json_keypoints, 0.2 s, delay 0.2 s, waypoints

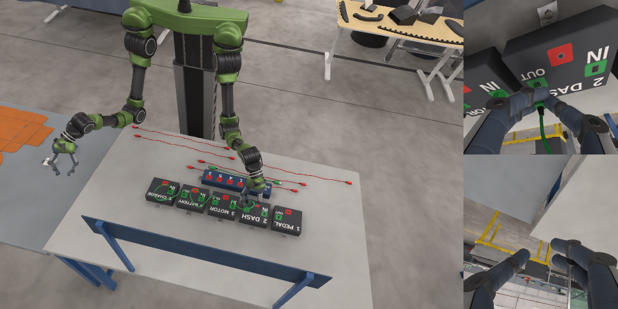R 710 -358 163, 68 11 -72, -43 86 -28, 27, tips 0 -23 146, 12 21 147, -12 21 146. L 608 477 82, 50 -9 -86, 38 92 13, 0, tips 0 11 145, 12 2 142, -12 -12 146. Base. Camera 1242 441 1203, -63 -7 -78, -22 97 8
{"right": {"points": [628.0, -371.2, 249.9, 720.0, -378.3, 169.7, 699.8, -338.1, 156.6], "thumb": [0.0, -22.7, 145.6], "index": [11.5, 21.0, 146.7], "middle": [-11.5, 21.4, 146.2]}, "left": {"points": [547.9, 487.7, 185.6, 611.4, 486.5, 83.3, 603.7, 468.2, 80.7], "thumb": [0.0, 10.7, 144.8], "index": [11.5, 2.4, 142.2], "middle": [-11.5, -11.6, 145.8]}, "base": [0.0, 0.0, 0.000]}

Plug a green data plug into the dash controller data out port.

{"right": {"points": [628.3, -370.9, 249.2, 720.2, -378.0, 169.0, 700.0, -337.8, 155.9], "thumb": [0.0, -23.1, 145.4], "index": [11.5, 20.7, 147.1], "middle": [-11.5, 22.4, 146.1]}, "left": {"points": [550.4, 486.5, 178.0, 613.4, 485.0, 75.4, 605.8, 466.7, 72.9], "thumb": [0.0, -21.1, 124.2], "index": [11.5, 18.1, 131.7], "middle": [-11.5, 21.2, 125.8]}, "base": [0.0, -0.9, 0.000]}
